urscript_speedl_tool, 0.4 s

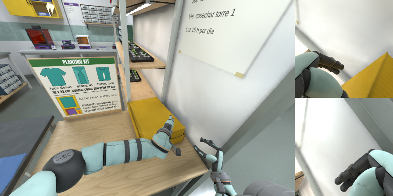R 269 420 258, -57 -5 82, 78 -36 52, 31, tips 6 3 104, 16 49 107, 2 45 104. L 148 460 368, 23 82 53, -32 58 -75, 81, tips 13 10 103, 17 -89 104, 3 -89 105. Base. Head -27 30. Camera 1403, 3 58 81, 100 -5 0

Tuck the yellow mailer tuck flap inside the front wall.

speedl(in_tool([0.000, 0.000, 0.000, 0.00, 0.00, 0.00]), a=5) # right
rq_move(155) # right
set_thumb([0.000, 0.000, 0.000]) # right
set_index([0.000, 0.000, 0.000]) # right
set_middle([0.000, 0.000, 0.000]) # right
speedl(in_tool([-0.001, -0.008, -0.009, 0.00, 0.00, 0.00]), a=5) # left
rq_move(0) # left
set_thumb([0.005, 0.005, -0.003]) # left
set_index([0.000, 0.000, 0.000]) # left
set_middle([0.000, 0.000, 0.000]) # left
set_base([0.000, 0.000, 0.000])
set_head([0.00, 0.00])
